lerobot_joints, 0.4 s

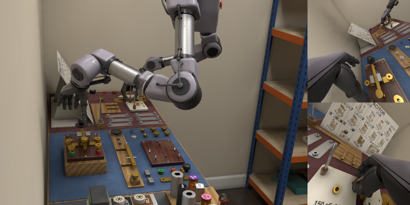R joints -26 26 101 32 -34 -12, 330 -387 43, 5 1 -100, 98 21 5, 25, tips 15 27 124, 22 67 125, 5 67 125, -11 40 66, -27 38 59. L joints -17 37 127 56 -68 -30, 369 289 211, 3 -4 -100, -64 77 -5, 96, tips 15 12 123, 26 -105 124, 5 -106 125, -16 -106 122, -40 -102 103. Torso joints 586. Base. Camera -83 1491 721, 14 -93 -34, -98 -17 5
{"right_j1.pos": -26.3, "right_j2.pos": 26.2, "right_j3.pos": 100.6, "right_j4.pos": 32.4, "right_j5.pos": -33.8, "right_j6.pos": -12.1, "right_grip.pos": 26, "right_thumb_x.pos": 14.8, "right_thumb_y.pos": 27.0, "right_thumb_z.pos": 124.3, "right_index_x.pos": 22.2, "right_index_y.pos": 66.6, "right_index_z.pos": 125.1, "right_middle_x.pos": 5.0, "right_middle_y.pos": 66.8, "right_middle_z.pos": 125.4, "right_ring_x.pos": -11.3, "right_ring_y.pos": 39.8, "right_ring_z.pos": 65.7, "right_little_x.pos": -27.1, "right_little_y.pos": 37.9, "right_little_z.pos": 59.0, "left_j1.pos": -16.8, "left_j2.pos": 36.9, "left_j3.pos": 126.7, "left_j4.pos": 55.6, "left_j5.pos": -67.9, "left_j6.pos": -30.2, "left_grip.pos": 100, "left_thumb_x.pos": 15.0, "left_thumb_y.pos": 12.0, "left_thumb_z.pos": 123.1, "left_index_x.pos": 25.9, "left_index_y.pos": -105.4, "left_index_z.pos": 124.4, "left_middle_x.pos": 5.0, "left_middle_y.pos": -106.2, "left_middle_z.pos": 125.3, "left_ring_x.pos": -16.1, "left_ring_y.pos": -106.3, "left_ring_z.pos": 121.7, "left_little_x.pos": -39.7, "left_little_y.pos": -102.0, "left_little_z.pos": 103.2, "t1.pos": 585.8, "forward.pos": 0.0, "left.pos": 0.0, "turn_left.pos": 0.0}

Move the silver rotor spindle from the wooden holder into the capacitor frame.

{"right_j1.pos": -32.5, "right_j2.pos": 35.5, "right_j3.pos": 114.6, "right_j4.pos": 27.5, "right_j5.pos": -38.3, "right_j6.pos": 3.4, "right_grip.pos": 27, "right_thumb_x.pos": 14.8, "right_thumb_y.pos": 26.1, "right_thumb_z.pos": 124.3, "right_index_x.pos": 22.2, "right_index_y.pos": 67.6, "right_index_z.pos": 125.1, "right_middle_x.pos": 5.0, "right_middle_y.pos": 66.9, "right_middle_z.pos": 125.4, "right_ring_x.pos": -11.3, "right_ring_y.pos": 39.8, "right_ring_z.pos": 65.8, "right_little_x.pos": -27.4, "right_little_y.pos": 37.8, "right_little_z.pos": 59.1, "left_j1.pos": -16.8, "left_j2.pos": 36.9, "left_j3.pos": 126.7, "left_j4.pos": 55.6, "left_j5.pos": -67.9, "left_j6.pos": -30.2, "left_grip.pos": 100, "left_thumb_x.pos": 15.0, "left_thumb_y.pos": 12.0, "left_thumb_z.pos": 123.1, "left_index_x.pos": 25.9, "left_index_y.pos": -105.4, "left_index_z.pos": 124.4, "left_middle_x.pos": 5.0, "left_middle_y.pos": -106.2, "left_middle_z.pos": 125.3, "left_ring_x.pos": -16.1, "left_ring_y.pos": -106.3, "left_ring_z.pos": 121.7, "left_little_x.pos": -39.7, "left_little_y.pos": -102.0, "left_little_z.pos": 103.2, "t1.pos": 585.8, "forward.pos": 0.1, "left.pos": 0.0, "turn_left.pos": 0.0}
